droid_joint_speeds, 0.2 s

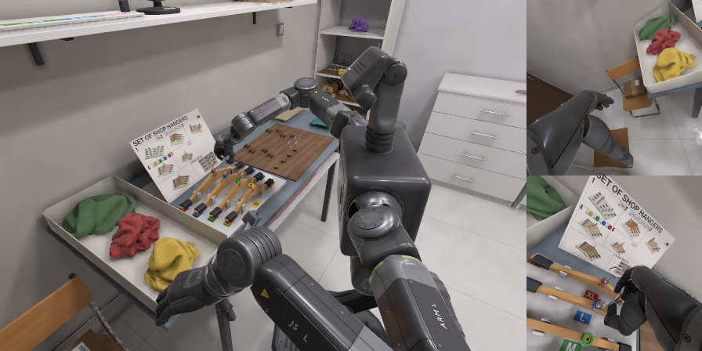R joints 110 58 -114 109 57 -73 89, 526 -320 172, 0 0 -100, 86 -50 0, 10, tips 17 29 107, 18 64 108, 7 44 74, -10 40 66, -21 39 60. L joints 66 101 -42 131 87 -71 36, 355 381 294, 0 0 -100, -100 0 0, 96, tips 15 12 123, 21 -106 124, 4 -106 125, -13 -107 122, -28 -104 102. Torso joints 249. Base. Camera 186 653 806, 15 -81 -57, -98 -18 0

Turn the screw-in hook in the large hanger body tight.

[-0.14, -0.62, 0.08, -0.45, 0.39, -1.12, 1.72, 0.90, 0.000, 0.000, 0.000, 0.000, 0.000, 0.000, 0.000, 0.000, 0.000, 0.000, 0.000, 0.000, 0.000, 0.000, 0.000, -0.01, 0.00, -0.02, 0.00, -0.02, 0.02, 0.01, 0.00, 0.000, 0.000, 0.000, 0.000, 0.000, 0.000, 0.000, 0.000, 0.000, 0.000, 0.000, 0.000, 0.000, 0.000, 0.000, 0.006, 0.000, 0.000, 0.00]
